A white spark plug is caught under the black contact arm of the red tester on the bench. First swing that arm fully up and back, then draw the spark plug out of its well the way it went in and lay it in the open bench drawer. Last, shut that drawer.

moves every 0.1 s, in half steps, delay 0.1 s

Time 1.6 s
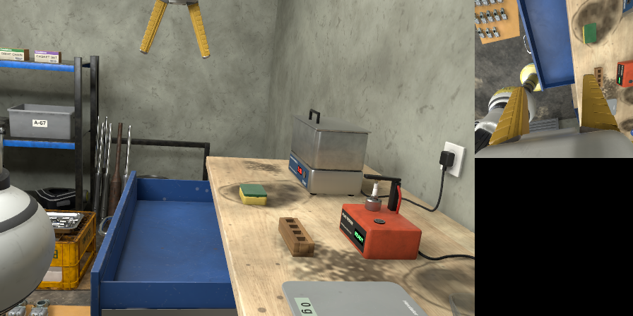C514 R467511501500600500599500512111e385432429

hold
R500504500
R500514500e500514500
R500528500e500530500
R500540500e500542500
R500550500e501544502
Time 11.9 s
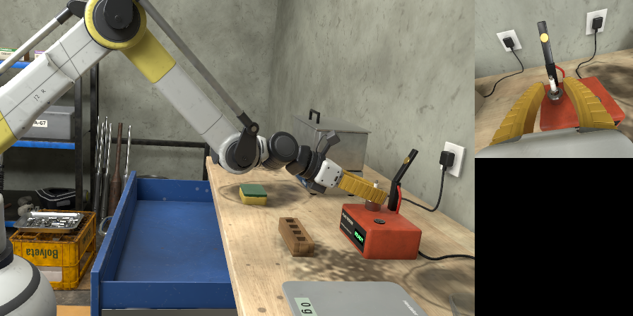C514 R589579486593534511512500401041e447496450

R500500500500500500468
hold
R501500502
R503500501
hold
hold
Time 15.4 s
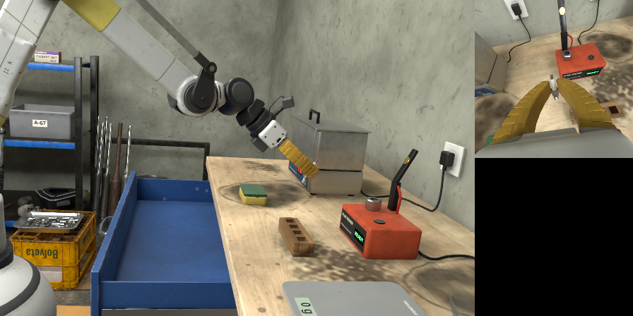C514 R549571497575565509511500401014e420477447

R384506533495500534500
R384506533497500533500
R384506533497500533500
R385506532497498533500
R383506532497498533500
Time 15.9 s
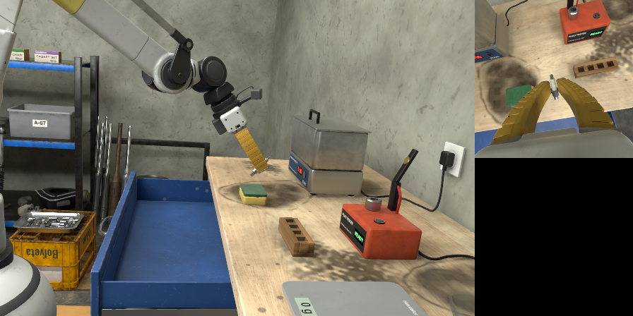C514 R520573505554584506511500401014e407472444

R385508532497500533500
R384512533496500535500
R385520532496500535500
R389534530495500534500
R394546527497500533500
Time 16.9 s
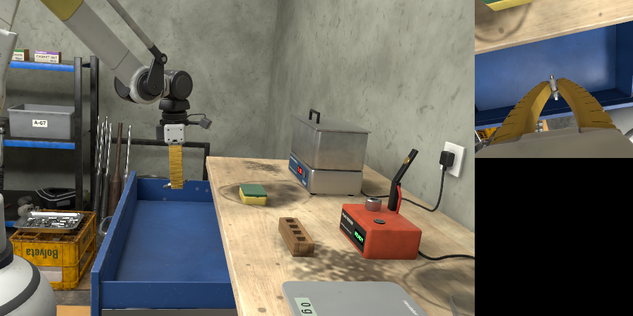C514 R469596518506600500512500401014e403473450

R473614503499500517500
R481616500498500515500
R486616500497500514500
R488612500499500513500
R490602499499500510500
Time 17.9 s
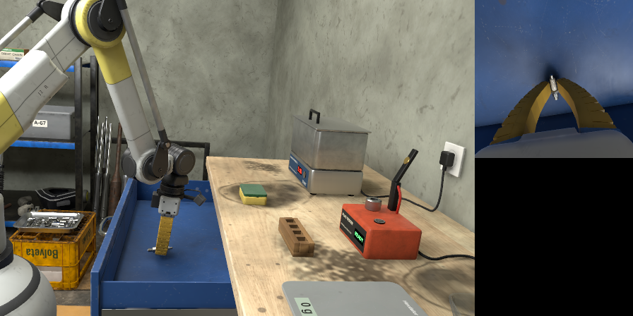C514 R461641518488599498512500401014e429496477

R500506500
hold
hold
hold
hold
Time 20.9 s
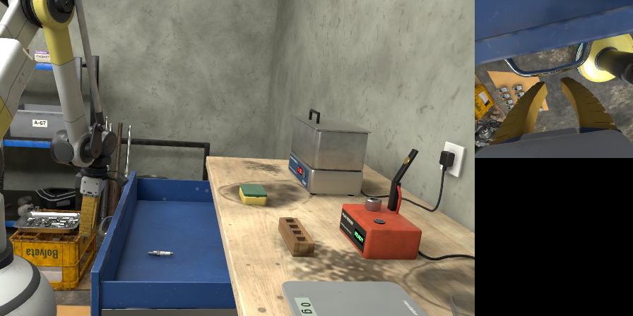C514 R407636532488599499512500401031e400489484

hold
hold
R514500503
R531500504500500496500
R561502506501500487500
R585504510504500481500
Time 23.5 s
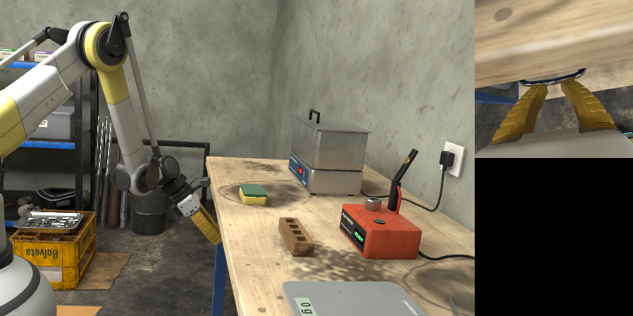C514 R499639543564576508512500401030e427509492

R497500499
R483498499
R465492496500500500540
R439480494500500500540
R421470491500500500540
R413460489498500501540
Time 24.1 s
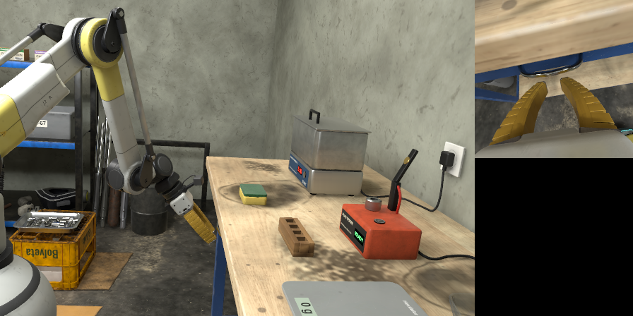C514 R492637542564576508512500401030e423506492

R415458490498500501540
R435466491500500500540
R456476494500502500540
R477488498
hold
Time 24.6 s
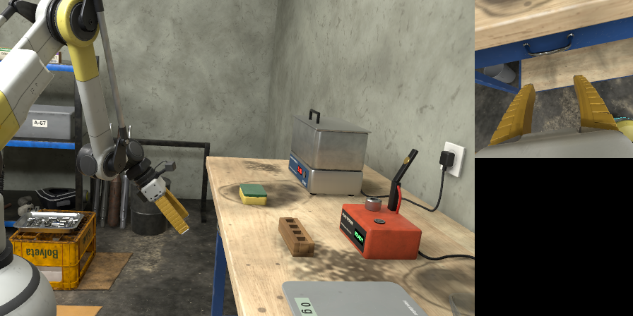C514 R474628540564576508512500401093e411496489

hold
hold
hold
hold
hold
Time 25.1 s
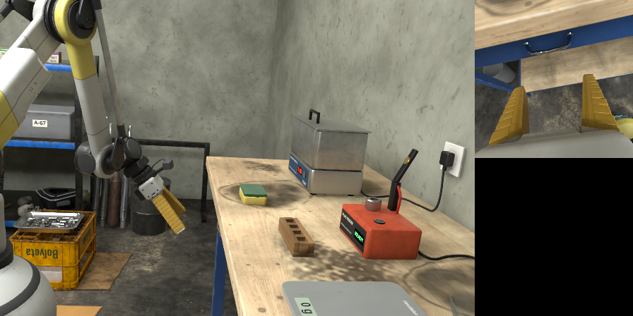C514 R473628540564577507512500401110e411496489

hold
hold
hold
hold
hold
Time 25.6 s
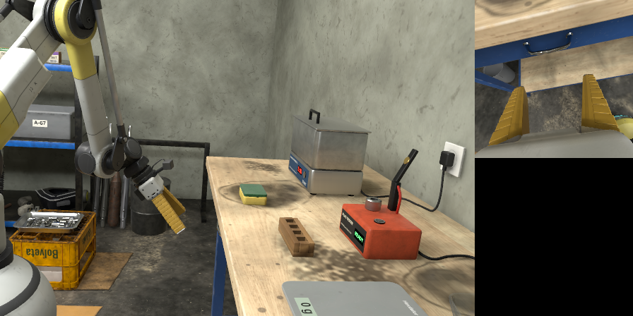C514 R473628540564577507512500401110e411496489

done
